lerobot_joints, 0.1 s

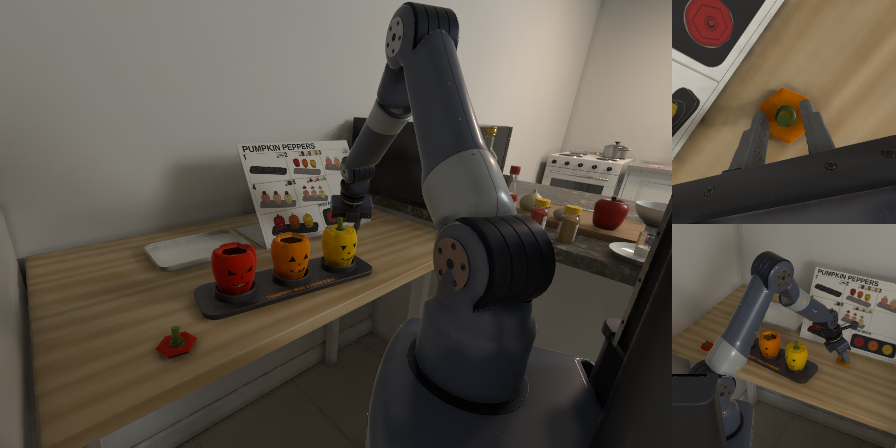R joints 51 44 88 -14 24 -156, 392 -441 891, 18 -38 -91, -90 -44 0, 34. Torso joints 508. Base. Camera 117 431 1237, 32 -89 -33, -93 -35 5
{"j1.pos": 50.9, "j2.pos": 44.4, "j3.pos": 88.2, "j4.pos": -13.6, "j5.pos": 23.8, "j6.pos": -156.0, "grip.pos": 31, "t1.pos": 507.6, "forward.pos": 0.0, "left.pos": 0.0, "turn_left.pos": 0.0}

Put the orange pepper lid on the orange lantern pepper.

{"j1.pos": 50.9, "j2.pos": 44.4, "j3.pos": 88.3, "j4.pos": -13.6, "j5.pos": 23.7, "j6.pos": -156.0, "grip.pos": 7, "t1.pos": 507.6, "forward.pos": 0.1, "left.pos": 0.0, "turn_left.pos": 0.0}
